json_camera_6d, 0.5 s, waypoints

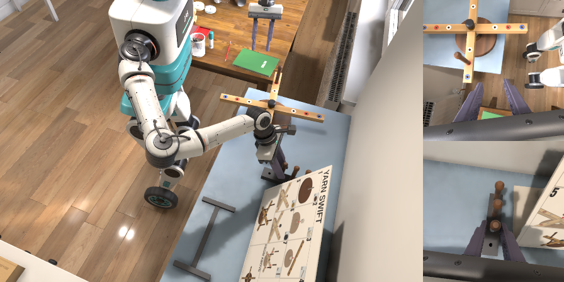R 248 104 1054, 42 66 62, -39 75 -54, 31. L 206 -393 1263, -4 84 55, -99 -9 6, 48. Base. Camera 1810, 1 -58 -81
{"right": {"position": [0.248, 0.104, 1.054], "rotation": [0.820, 0.008, -0.573, -0.385, 0.748, -0.541], "gripper": 0.031}, "left": {"position": [0.206, -0.393, 1.263], "rotation": [-0.096, 0.543, -0.834, -0.995, -0.086, 0.059], "gripper": 0.048}, "base": [0.000, 0.000, 0.000]}

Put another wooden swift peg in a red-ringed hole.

{"right": {"position": [0.248, 0.101, 1.050], "rotation": [0.820, 0.009, -0.573, -0.386, 0.748, -0.541], "gripper": 0.000}, "left": {"position": [0.205, -0.393, 1.263], "rotation": [-0.096, 0.543, -0.834, -0.995, -0.086, 0.059], "gripper": 0.048}, "base": [0.000, 0.000, 0.000]}
